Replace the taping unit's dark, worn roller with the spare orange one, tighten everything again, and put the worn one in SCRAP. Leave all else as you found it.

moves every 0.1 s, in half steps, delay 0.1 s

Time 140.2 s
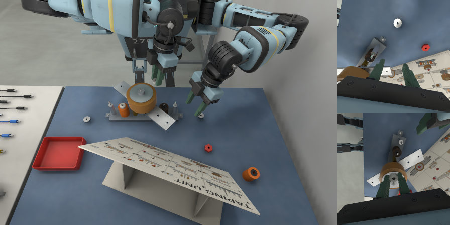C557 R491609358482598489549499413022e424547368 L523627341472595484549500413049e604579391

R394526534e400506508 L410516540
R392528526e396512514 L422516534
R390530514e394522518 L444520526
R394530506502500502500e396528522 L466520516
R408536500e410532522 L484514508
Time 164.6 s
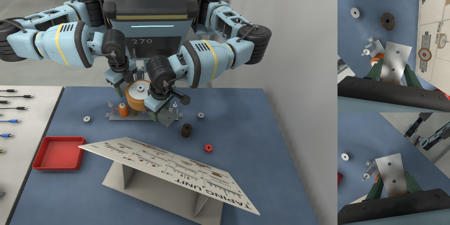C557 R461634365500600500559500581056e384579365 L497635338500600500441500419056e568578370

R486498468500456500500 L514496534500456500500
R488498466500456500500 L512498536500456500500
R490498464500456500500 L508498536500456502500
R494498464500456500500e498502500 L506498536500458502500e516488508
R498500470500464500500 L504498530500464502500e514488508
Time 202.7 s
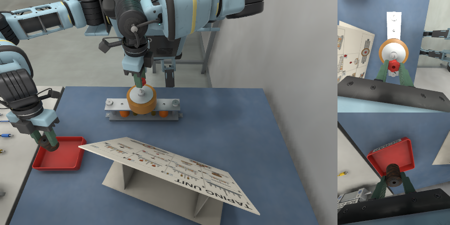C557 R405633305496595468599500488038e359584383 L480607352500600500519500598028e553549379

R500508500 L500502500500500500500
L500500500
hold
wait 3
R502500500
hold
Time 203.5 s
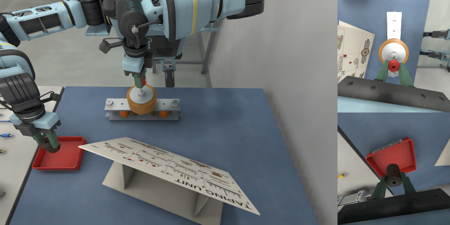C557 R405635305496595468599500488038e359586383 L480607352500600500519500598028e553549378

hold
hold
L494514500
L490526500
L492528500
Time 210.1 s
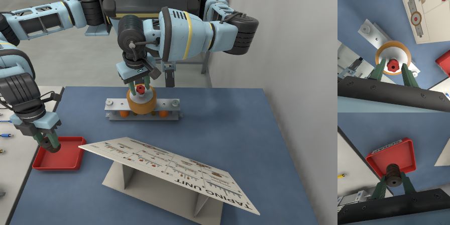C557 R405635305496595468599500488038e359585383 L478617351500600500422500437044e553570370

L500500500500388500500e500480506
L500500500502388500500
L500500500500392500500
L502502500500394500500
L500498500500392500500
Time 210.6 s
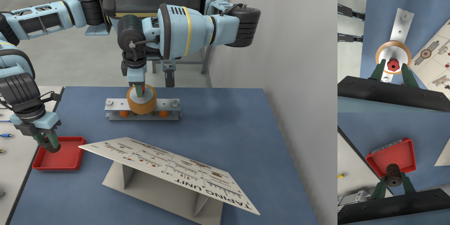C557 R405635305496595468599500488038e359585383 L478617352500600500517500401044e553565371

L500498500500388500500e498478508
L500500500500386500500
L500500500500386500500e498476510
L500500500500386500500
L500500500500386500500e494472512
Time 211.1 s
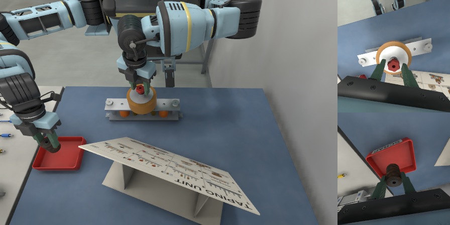C557 R405635305496595468599500488038e359585383 L478617352500600500595500468044e553560373

L500500500500386502500
L500498502500388502500e496470514
L500500502500388500500
L500500500500404500460
L500500498500448500460
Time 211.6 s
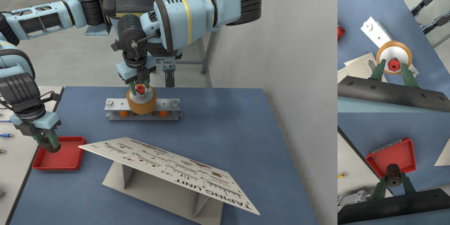C557 R405635305496595468599500488038e359585383 L478617352500600500573500569044e551552377

L500500500500486500462
L500500498
L500500498500518500500e500498502
L500500498500560500500
L500500498500594500500
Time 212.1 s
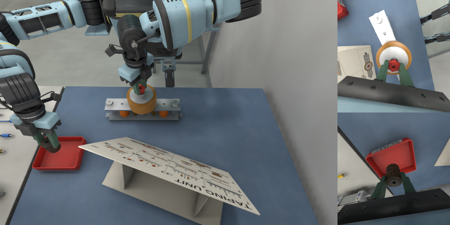C557 R405635305496595468599500488038e359585383 L479617352500600500559500581028e551550378

L500500498500606500500e508528486
L500500498500608500500
L500500498500608500500e506526488
L500500498500608500500
L500500498500608500500e504520492
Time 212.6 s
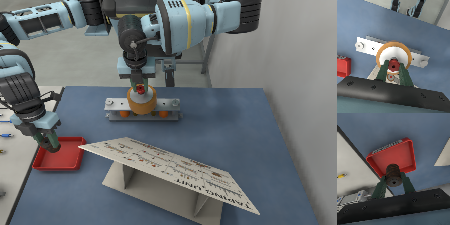C557 R405635305496595468599500488038e359585383 L479617352500600500600500497028e553558374

L500500498500608500500
L500500498500608500500
L500500498500608500500e504524492
L500500498500608500500
L502500498500608500500e502518494
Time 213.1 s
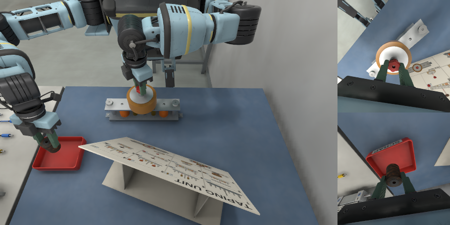C557 R405635305496595468599500488038e359585383 L478617352500600500548500412028e553564372

L502500498500606500500
L502500498500606500500
L502500498500608500500e500514496
L500500498500608500500
L502500498500608500500
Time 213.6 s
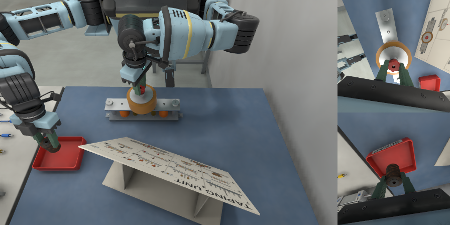C557 R405635305496595468599500488038e359585383 L478617352500600500450500413028e554570370

L502500498500608500500e502516496
L502500498500608500500
L502500498500608500500
L500500498500608500500e498514496
L500500498500606500500
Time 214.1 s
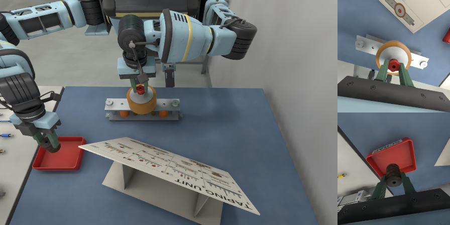C557 R405635305496595468599500488038e359585383 L478617352500600500400500499028e553575369

L500500498500606500500e498508498
L502500498500608500500
L500500498500608500500
L500500498500590500500e496508498
L500500498500548500500
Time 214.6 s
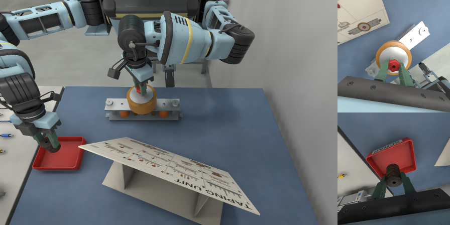C557 R405635305496595468599500488038e359585383 L478617352500600500447500585028e553578368

L500500498500514500500
hold
hold
L500500498500500500516
hold
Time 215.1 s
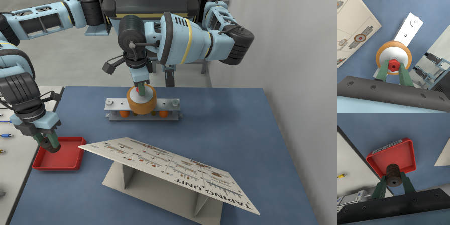C557 R405635305496595468599500488038e359585383 L478617352500600500467500594028e553578368

hold
hold
L500500500500480500500
L500500500500436500500
L500500500500402500500e500486502
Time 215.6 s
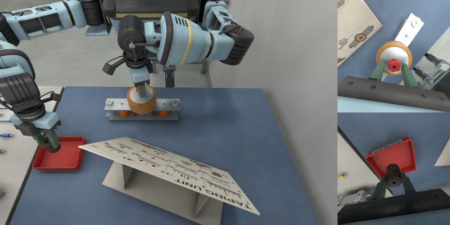C557 R405635305496595468599500488038e359585383 L479617352500600500462500592044e553578368

L500500500500388500500
L500500500500386500500
L500500500500386500500e502486502
L500500500500386500500
Re500496500 L500500502500386500500e502482504
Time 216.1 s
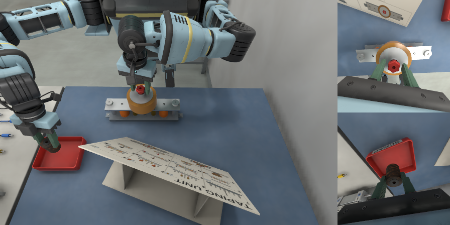C557 R405635305496595468599500488038e359585383 L479617351500600500401500515044e553575369

L500502502500386500500
L500498500500386500500e502478506
L500498500500386500500
L500500500500386500500
L500500500500388500500e502480506
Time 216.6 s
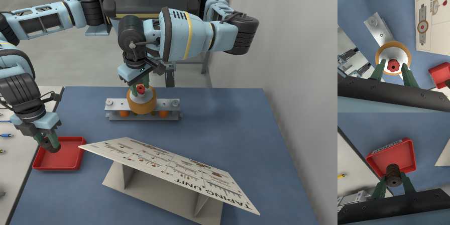C557 R405635305496595468599500488038e359585383 L479617352500600500441500419044e554570370

L500500500500388500500
L500498500500386500500
L500500500500386500500e498482506
L500500500500386502500e500476508
L500500500500386502500
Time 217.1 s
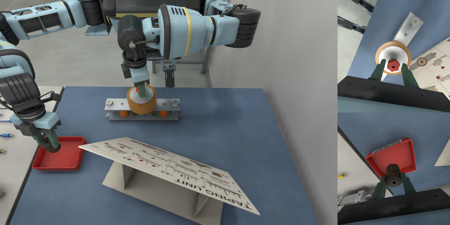C557 R405635305496595468599500488038e359584383 L478617352501600500544499410044e553565371

L502500500500386500500e498474510
L500500500502386500500
L500498500502388500500e496476510
L500500500500388500500
L500500500498386500500e494470514
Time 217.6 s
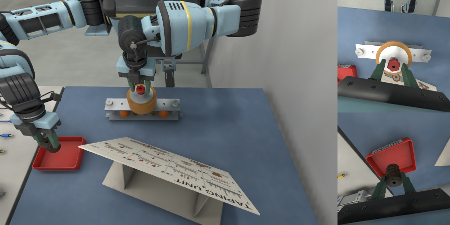C557 R405635305496595468599500488038e359584383 L479617352500600501600500498044e553558374

L500500502500386500500
L498498502500404500460e492474512
L500500500500450500460
L500500498500486500460
L500502498500498502471
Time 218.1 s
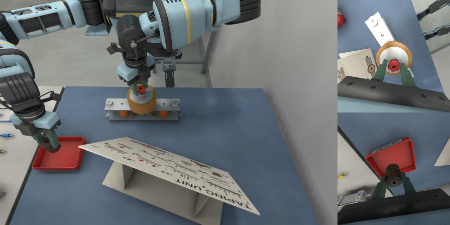C557 R405635305496595468599500488038e359584383 L479617352501600500566500576029e551552377

hold
hold
L500502498500520500500
L500502498500564500500e506514494
L500502498500600502500
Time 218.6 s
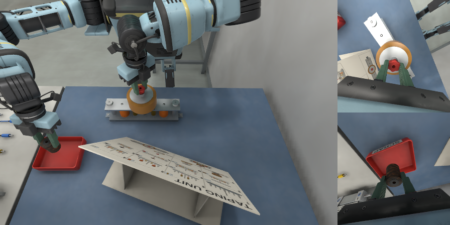C557 R405635305496595468599500488038e359584383 L479617352500600500574500568028e551552377

L500502498500612502500
L500502498500616500500e508528488
L500502498500616500500
L500502498500616500500e506526490
L500502498500616500500
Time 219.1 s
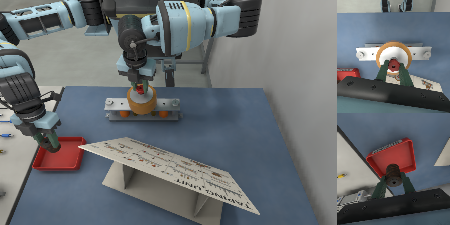C557 R405635305496595468599500488038e359584383 L478617352500600500595500468028e553560373

L500502498500614500500e502526490
L500502498500614500500
L500502498500614500500e502524492
L500502498500614500500
L502502498500614500500e500518494
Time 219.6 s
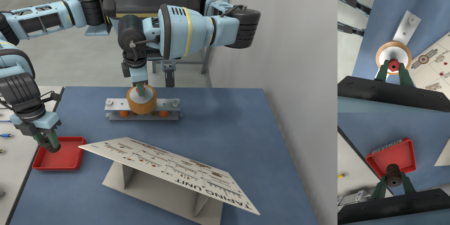C557 R405635305496595468599500488038e359584383 L478617352500600500515500401028e554566371

L502502498500614500500
L502502498500614500500e500520494
Re500504500 L500502498500614500500
L500502498500614500500
L500502498500614500500e498516496
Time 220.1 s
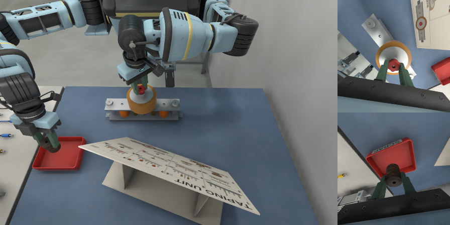C557 R405635305496595468599500488038e359584383 L478617352500600500419500441028e554571369

L502502498500614500500
L502502498500614500500
L502502498500614500500e498510496
L500502498500614500500
L500502498500612500500
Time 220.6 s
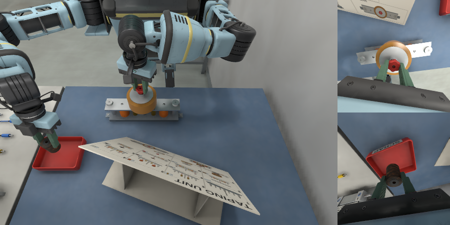C557 R405635305496595468599500488038e359585383 L478617352500600500411500545028e553576368

L500502498500614500500e496508498
L500502498500596500500
L500502498500550500500
L500502498500514500500
hold
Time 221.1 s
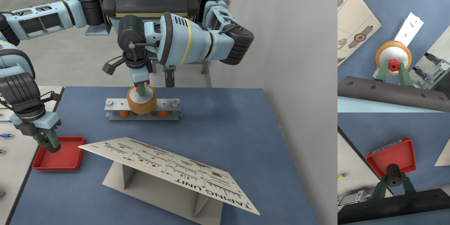C557 R405635305496595468599500488038e359585383 L478617352500600500467500594028e553578368

hold
L500502498500500500516
hold
hold
hold
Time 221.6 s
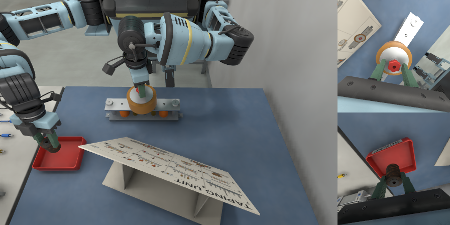C557 R405635305496595468599500488038e359585383 L478618352500600500467500594044e553578368

L500500500500482500500
L500500500500440500500
L500500500500404500500e502488502
L500500500500392500500
L500498500500392500500
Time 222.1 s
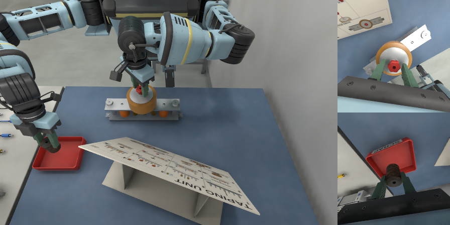C557 R405635305496595468599500488038e359585383 L478618352500600500425500566044e553577368

L500498500500390500500e502486502
L500500500500390500500
L500500502500392500500e502484504
L500500500500392500500
L500500500500390500500
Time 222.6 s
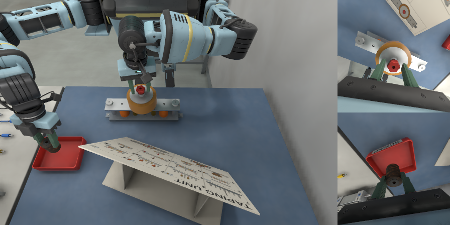C557 R405635305496595468599500488038e359585383 L478618352500600500405500468044e554574369

L500500500500390500500e498482504
L502500500500390500500
L500498500500392500500e500478506
L500500500502392500500
L500500500502390500500
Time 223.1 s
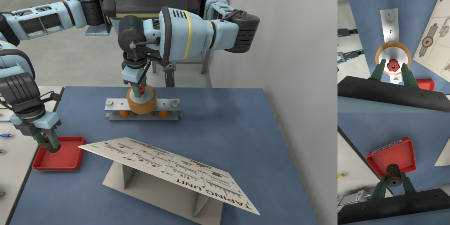C557 R405635305496595468599500488038e359585383 L479617352500600500481500402044e554569370

L500502500500390500500e498480506
L500500500500392500500
L500498502500392500500e498476508
L500498500500390500500
L500500500500390500500e498474510
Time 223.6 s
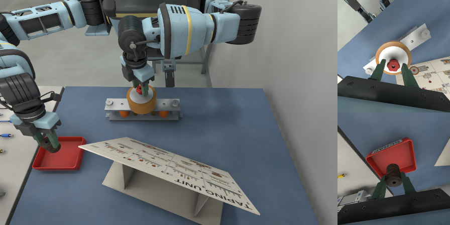C557 R405635305496595468599500488038e359585383 L479617352500600500575500434044e553564372

L500500500500408500460
L500500500500452500460
L500500500500488500463
hold
L500500500500518500500
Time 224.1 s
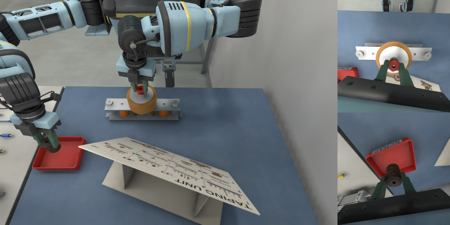C557 R405635305496595468599500488038e359585383 L478617352500600500598500482028e553560373

L500500500500562500500
L500500500500596500500e504522492
L502500500500608500500
L502500500500610500500e502522492
L502500500500612500500
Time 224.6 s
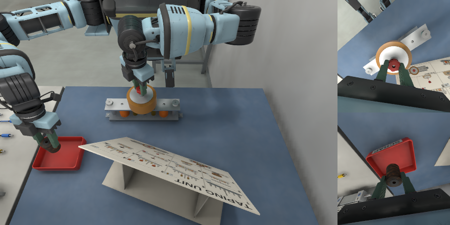C557 R405635305496595468599500488038e359585383 L478617352500600500561500421028e553564372

L502500498500612500500e500518494
L502500498500610500500
L502500498500610500500e500514496
L502500498500612500500
L502500498500612500500
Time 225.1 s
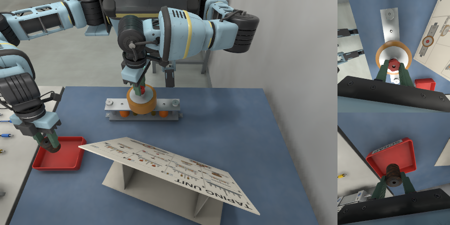C557 R405635305496595468599500488038e359585383 L478618352500600500460500408028e554569370

L502500496500610500500e500516496
L502500496500610500500
L502502496500610500500e500516496
L502502496500612500500
L502502496500612500500e502510498
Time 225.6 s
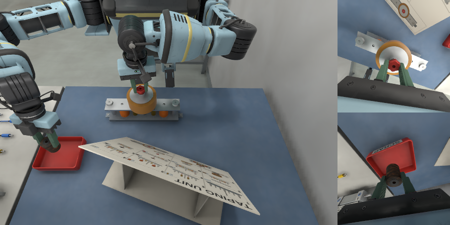C557 R405635305496595468599500488038e359585383 L478618352500600500400500490028e553574369

L502502496500594500500
L500502496500552500500
hold
hold
hold
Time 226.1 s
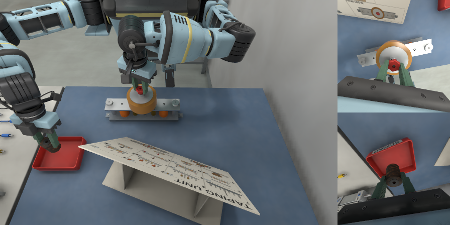C557 R405635305496595468599500488038e359585383 L479618352500600500409500542028e553576368

hold
hold
R500502498
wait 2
R498514496 L500502496500504500522
R496532494 L500498496
R498546496 L500484496
R500550498 L504470500500502500540
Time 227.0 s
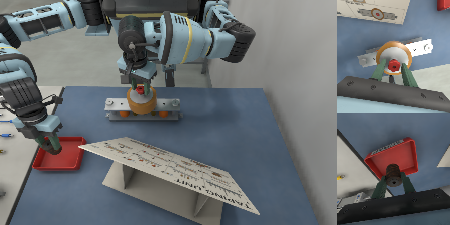C557 R405640304496595468599500488038e359586383 L479617351500600500410500543049e553576368

R500542502 L524464510500500500540
R500534502 L548464518500500500540e548466514
R500522500 L574468524500500500531e576456524
R502512500 L590470530e590472528
L598470534500500500500e592484532
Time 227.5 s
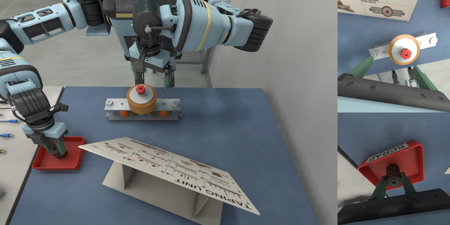C557 R405650304496595468599500488038e359590382 L491608356500600500410500543110e563569371

R500502500500500500522 L600472534e594474544
L596474532e590474550
L588476530e580492546
R500500500 L568482522e558498536
L544488514e536500524
